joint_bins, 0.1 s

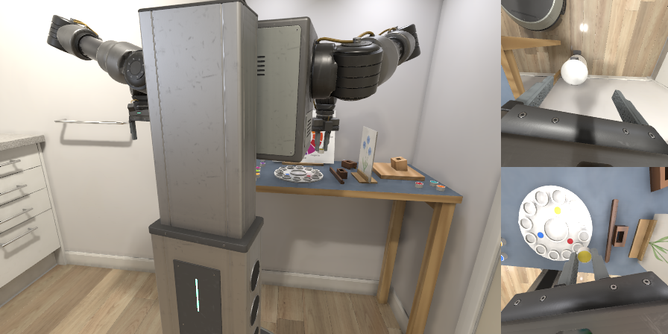R joints 107 25 -113 107 -69 9 -40, 516 -186 947, 3 2 -100, 50 -87 0, 25. L joints -14 111 3 122 -69 11 127, 343 532 974, 0 0 -100, 0 100 0, 110. Torso joints 725. Base. Camera -554 -239 1170, 91 30 -28, 32 -95 0

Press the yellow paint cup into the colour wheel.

122 116 127 108 129 132 122 32 128 128 128 128 128 128 128 255 128 128 128 128
